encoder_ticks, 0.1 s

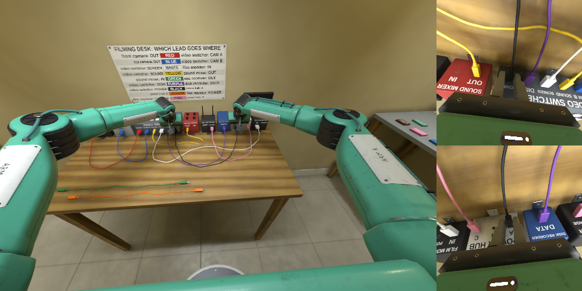R joints 88 22 -100 62 75 -61 46, 834 -160 52, 43 0 -90, 0 100 0, 16. L joints 92 24 -107 63 -100 57 -134, 834 192 52, 43 0 -90, 0 100 0, 18. Torso joints 586. Base. Head -4 43. Camera 141 -5 562, 73 -5 -69, -7 -100 0
3047,2298,915,2758,2897,1354,2576,16,3093,2323,825,2768,915,2692,518,18,586,0,0,2048,2002,2537

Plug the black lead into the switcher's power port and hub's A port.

3047,2298,915,2758,2898,1353,2576,23,3093,2323,824,2770,915,2694,519,23,586,0,0,2048,2002,2537
